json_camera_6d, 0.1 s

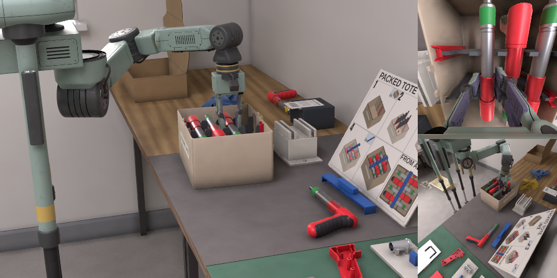R 60 -41 1921, 6 95 30, -98 10 -15, 31. Base. Camera 695, -4 -95 -32
{"arm": {"position": [0.060, -0.041, 1.921], "rotation": [0.174, 0.285, -0.942, -0.983, 0.104, -0.150], "gripper": 0.031}, "base": [0.000, 0.000, 0.000]}

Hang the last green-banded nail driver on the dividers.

{"arm": {"position": [0.060, -0.045, 1.920], "rotation": [0.174, 0.285, -0.943, -0.983, 0.104, -0.150], "gripper": 0.042}, "base": [0.000, 0.000, 0.000]}
